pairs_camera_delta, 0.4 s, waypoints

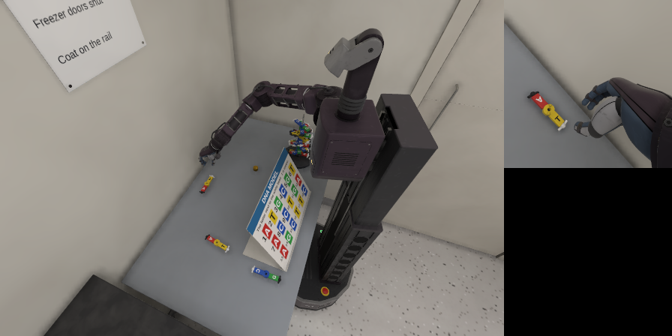R -218 -23 1176, 5 66 75, -98 -12 17, 30, tips 13 18 104, 20 60 106, 5 61 106, -8 34 55, -18 33 50. Base. Camera 1752, -5 -65 -76

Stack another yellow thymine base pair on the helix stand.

position x=-12 y=+57 z=+52 rotation rx=+0.8 ry=+6.7 rz=+7.5 grip=+1 thumb thumb_x=+0 thumb_y=+0 thumb_z=+0 index index_x=+0 index_y=+1 index_z=+0 middle middle_x=+0 middle_y=+0 middle_z=+0 little little_x=+0 little_y=+0 little_z=+0 | base forward=+0 left=+0 turn_left=+0.0
